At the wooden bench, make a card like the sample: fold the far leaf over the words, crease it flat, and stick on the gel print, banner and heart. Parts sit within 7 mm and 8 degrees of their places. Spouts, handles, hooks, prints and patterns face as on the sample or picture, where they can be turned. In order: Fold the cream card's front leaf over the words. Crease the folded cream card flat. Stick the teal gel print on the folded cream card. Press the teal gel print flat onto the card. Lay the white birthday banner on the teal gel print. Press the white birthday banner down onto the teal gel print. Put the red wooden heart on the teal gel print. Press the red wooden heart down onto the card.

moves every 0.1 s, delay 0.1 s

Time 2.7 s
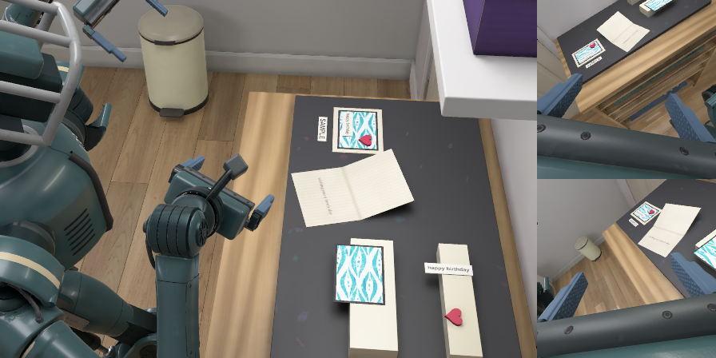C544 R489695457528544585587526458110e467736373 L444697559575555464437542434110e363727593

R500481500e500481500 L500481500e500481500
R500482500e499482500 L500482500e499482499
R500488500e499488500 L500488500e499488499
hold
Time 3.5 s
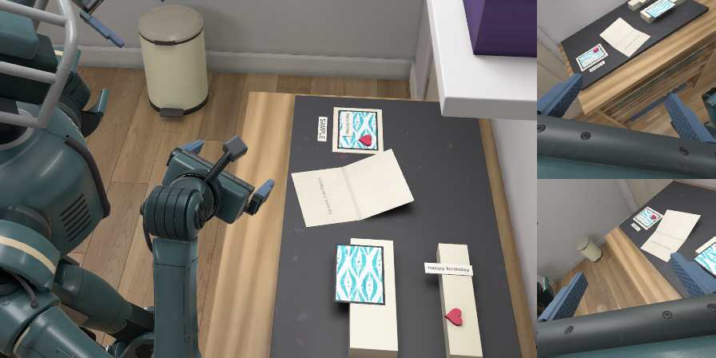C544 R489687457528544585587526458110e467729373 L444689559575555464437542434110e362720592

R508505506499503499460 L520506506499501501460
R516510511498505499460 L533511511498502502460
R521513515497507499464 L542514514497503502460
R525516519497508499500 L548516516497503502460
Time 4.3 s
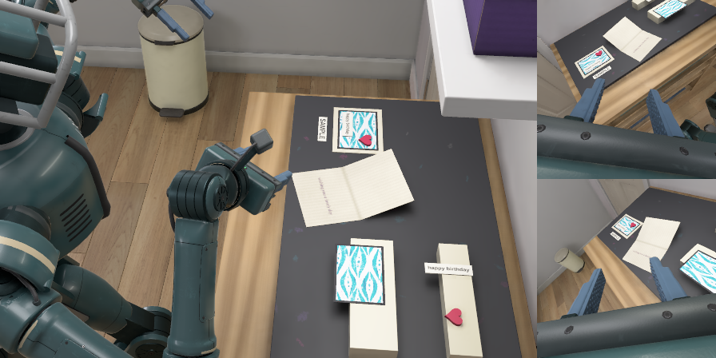C544 R504697468545548576578521441060e472730381 L474699567569556454430534436047e378711602

R517523525495512499500 L546522485496504503460
R511524526495512499500 L542523476496504503466
R507525525496512499500 L539523470496504503500
R504526524496512499500 L539524470497504504500
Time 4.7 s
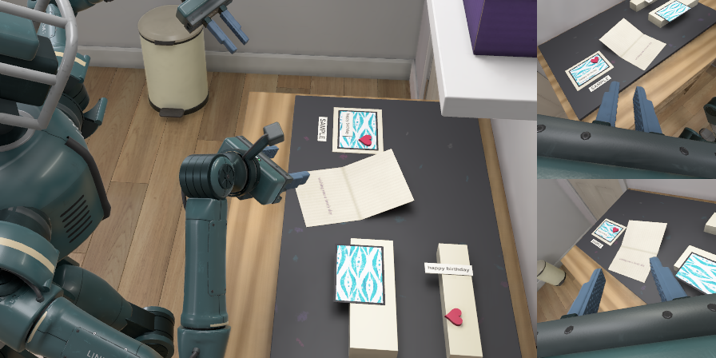C544 R511707479557552564567516427060e476730390 L493708561563557447425526439011e394707607

R502527522495512500500 L540524473497504504500
R500527519495513500500 L542525477496504504500
R498528516495513501500 L545525482496504504500
R496529514496512501500 L547525486497504504500
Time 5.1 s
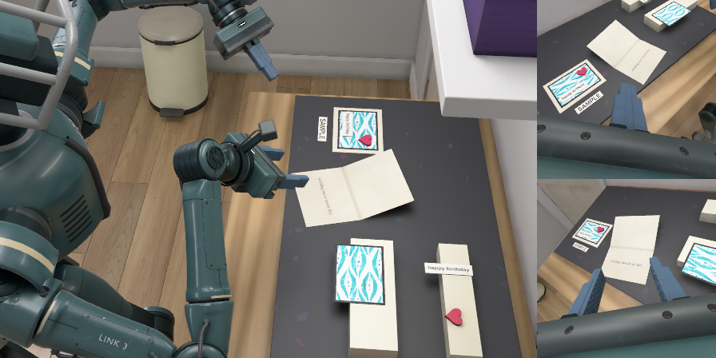C544 R512718488567556549552511416060e478732401 L510719550556558440420518443000e414706607

R496529513496512501500e504494518 L547525489497504504500e550500491
R499530514496512501500e507483515 L547525491497504504500
R503529516495512501500e508479519 L548524492497504504500
R507530518495512502500e507481524 L547526492498504504500
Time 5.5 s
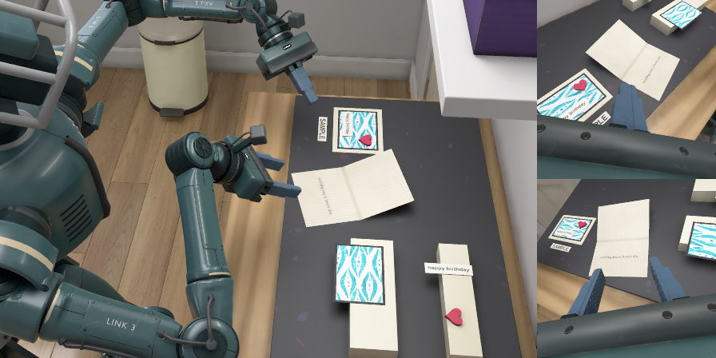C544 R511731494574559533536506407060e481727409 L530729546548558434415510448000e435707602

R509529519496512502500e506479527 L547526492498503504500
R510528518497511502500e505478525 L546525493498503504500
R509524516497509502500e503479524 L544523494498503504500
R507518513498507502500e501485521 L536519494498503503500
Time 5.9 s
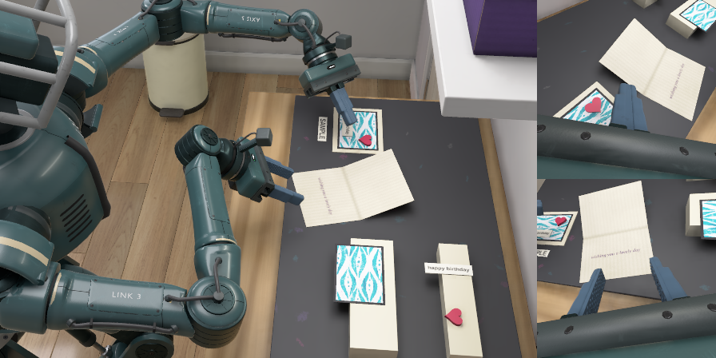C544 R515743501576563516520501402060e483718420 L549740543540559430412503452000e456711590

R505511508499504501500e500492513 L525513496499502502500
R502505504 L513505498
hold
R500500500500500501500
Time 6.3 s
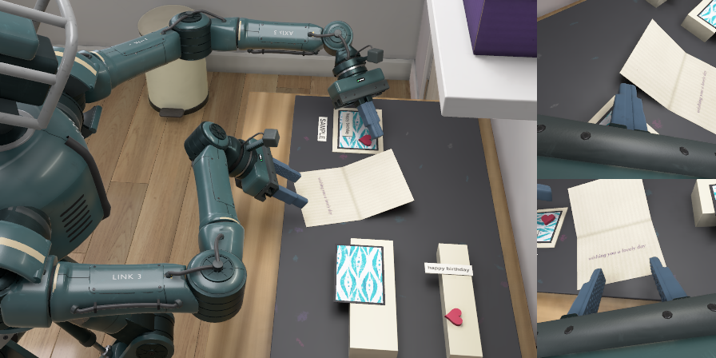C544 R517747504576564511515500401060e483716424 L558745541537559428411500455000e463713582

hold
hold
R503506499e501495498 L502509498
R506512499e501492499 L505517496
